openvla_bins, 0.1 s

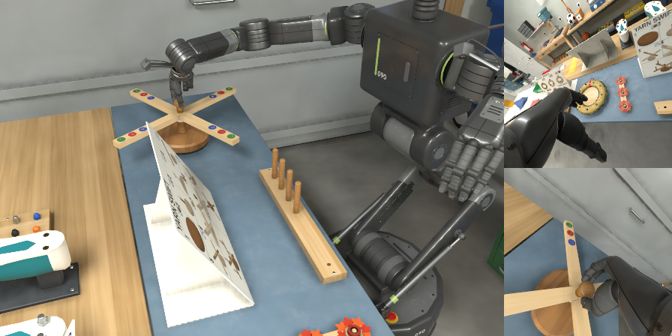R -237 -214 1519, 0 82 57, -23 -56 80, 26, tips 9 27 124, 25 65 125, 7 70 125, -10 43 56, -22 42 51. L 359 8 803, -1 82 58, 70 -41 59, 96, tips 15 12 123, 21 -106 124, 4 -106 125, -13 -107 122, -28 -104 102. Base. Camera 852, 0 -82 -58

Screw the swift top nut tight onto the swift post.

128 128 128 128 128 128 29 128 127 129 128 128 128 128 128 128 128 128 128 128 128 128 128 128 128 128 128 128 255 128 128 128 128 128 128 128 128 128 128 128 128 128 128 128 128 128 128
